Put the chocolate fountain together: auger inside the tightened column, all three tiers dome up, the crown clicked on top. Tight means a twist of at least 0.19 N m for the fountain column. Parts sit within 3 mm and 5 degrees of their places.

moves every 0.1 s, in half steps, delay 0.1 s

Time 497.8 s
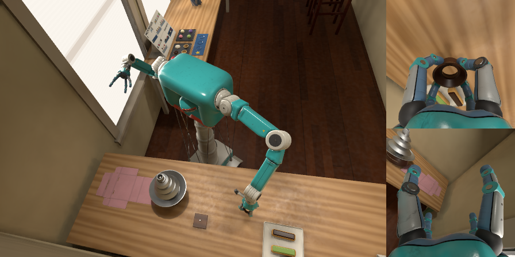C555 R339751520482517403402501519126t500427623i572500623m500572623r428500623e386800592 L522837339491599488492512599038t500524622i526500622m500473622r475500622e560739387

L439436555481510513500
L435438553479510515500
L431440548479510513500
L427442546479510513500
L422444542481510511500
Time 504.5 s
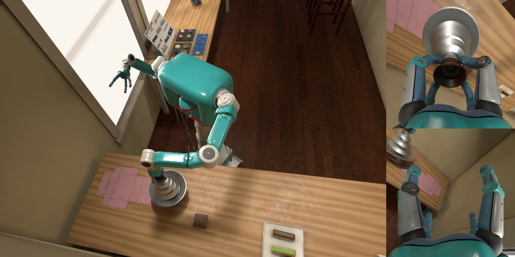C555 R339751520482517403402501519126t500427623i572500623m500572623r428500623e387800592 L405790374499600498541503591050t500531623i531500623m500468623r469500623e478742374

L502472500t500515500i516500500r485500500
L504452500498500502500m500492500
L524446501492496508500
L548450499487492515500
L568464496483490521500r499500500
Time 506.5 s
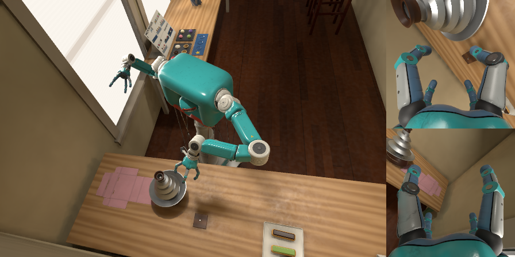C555 R339751520482517403402501519126t500427623i572500623m500572623r428500623e387800592 L442784371458582461510547588092t500553623i553500623m500447623r447500623e535738373

hold
hold
hold
hold
hold
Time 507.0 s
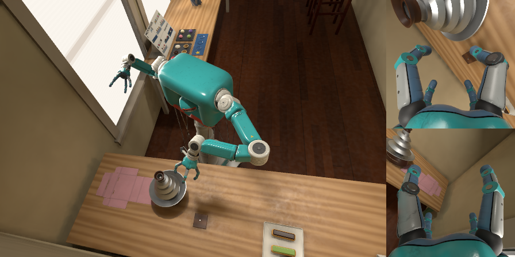C555 R339751520482517403402501519126t500427623i572500623m500572623r428500623e387800592 L442784371458582461510547588092t500553623i553500623m500447623r447500623e534738373

hold
hold
hold
hold
hold
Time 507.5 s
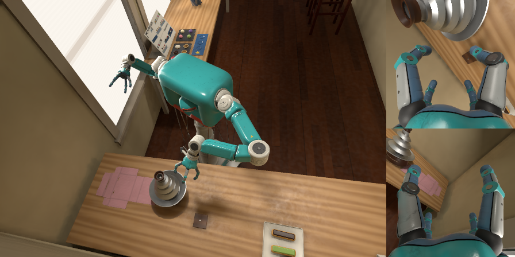C555 R339751520482517403402501519126t500427623i572500623m500572623r428500623e387800592 L442784371458582461510547588092t500553623i553500623m500447623r447500623e534738373

done
